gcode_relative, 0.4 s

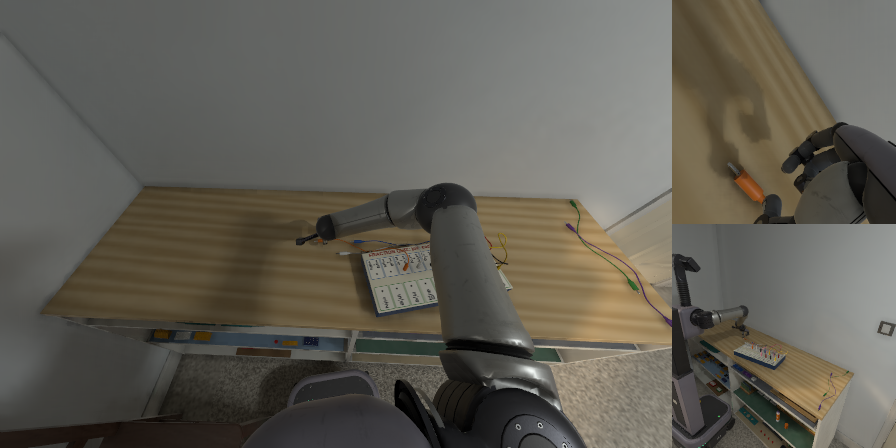R 574 -32 30, 0 0 -100, 100 -1 0, 13, tips 14 21 90, 14 58 91, 5 37 62, -8 33 55. Base. Head -8 52. Camera 126 -12 674, 61 -9 -79, -14 -99 0

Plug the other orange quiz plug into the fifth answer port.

G91 G1 X0.5 Y1.5 Z-15.3 A0.0 B0.0 C0.0 S13.5
